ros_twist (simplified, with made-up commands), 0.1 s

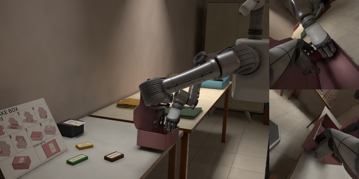R 460 -89 816, 15 0 -99, 3 100 0, 10, tips 17 39 133, 25 65 134, 6 66 134, -11 66 131. L 525 -43 876, 8 -8 -99, -2 100 -9, 63, tips 12 -13 134, 25 -96 136, 6 -88 135, -11 -89 131. Base. Camera -40 1653 1429, 38 -90 -19, -92 -39 2

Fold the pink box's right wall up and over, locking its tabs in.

right_twist: {linear: {x: 0.003, y: -0.003, z: -0.002}, angular: {x: 0.00, y: 0.00, z: 0.00}}
right_gripper: {position: 0.000}
right_thumb: {thumb_x: 0.000, thumb_y: 0.000, thumb_z: 0.000}
right_index: {index_x: 0.000, index_y: -0.015, index_z: 0.000}
right_middle: {middle_x: 0.010, middle_y: -0.002, middle_z: 0.002}
right_ring: {ring_x: 0.000, ring_y: 0.000, ring_z: 0.000}
left_twist: {linear: {x: 0.001, y: 0.004, z: 0.010}, angular: {x: 0.00, y: 0.00, z: 0.00}}
left_gripper: {position: 0.058}
left_thumb: {thumb_x: 0.000, thumb_y: 0.000, thumb_z: 0.000}
left_index: {index_x: 0.001, index_y: 0.015, index_z: -0.006}
left_middle: {middle_x: 0.000, middle_y: 0.000, middle_z: 0.000}
left_ring: {ring_x: 0.000, ring_y: 0.000, ring_z: 0.000}
cmd_vel: {linear: {x: 0.000, y: 0.000}, angular: {z: 0.00}}
